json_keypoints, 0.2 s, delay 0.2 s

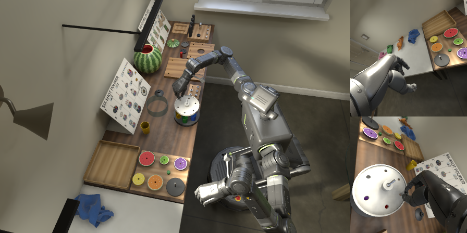R 455 -317 162, 7 -2 -100, 82 57 5, 5, tips 18 32 124, 18 58 126, 7 45 62, -10 43 56, -22 42 51. L 434 350 320, 0 0 -100, -100 0 0, 33, tips 15 -13 125, 15 -80 126, 6 -43 74, -10 -41 66, -22 -39 59. Base. Camera 567 596 1314, -5 -55 -83, -99 13 -3
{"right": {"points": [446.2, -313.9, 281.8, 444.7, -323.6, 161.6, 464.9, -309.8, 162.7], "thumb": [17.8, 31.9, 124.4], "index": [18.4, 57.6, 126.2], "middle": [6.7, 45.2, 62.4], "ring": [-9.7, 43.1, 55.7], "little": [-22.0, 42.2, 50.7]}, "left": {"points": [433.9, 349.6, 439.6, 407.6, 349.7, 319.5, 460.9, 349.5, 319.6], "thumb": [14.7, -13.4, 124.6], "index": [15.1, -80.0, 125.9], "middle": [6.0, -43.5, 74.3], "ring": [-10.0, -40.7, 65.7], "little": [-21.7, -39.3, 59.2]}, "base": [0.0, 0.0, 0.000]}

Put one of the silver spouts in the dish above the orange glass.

{"right": {"points": [445.7, -314.0, 271.1, 446.2, -323.0, 151.0, 462.7, -311.7, 151.9], "thumb": [20.7, 52.3, 117.3], "index": [19.7, 35.9, 116.8], "middle": [6.7, 44.4, 63.0], "ring": [-9.8, 42.5, 56.0], "little": [-21.5, 41.8, 51.0]}, "left": {"points": [433.9, 349.3, 439.6, 407.6, 349.5, 319.5, 461.1, 349.3, 319.7], "thumb": [14.5, -13.5, 124.6], "index": [15.2, -79.5, 125.9], "middle": [6.1, -43.5, 74.4], "ring": [-10.0, -40.4, 65.1], "little": [-21.4, -39.4, 59.3]}, "base": [-0.1, -0.1, 0.000]}
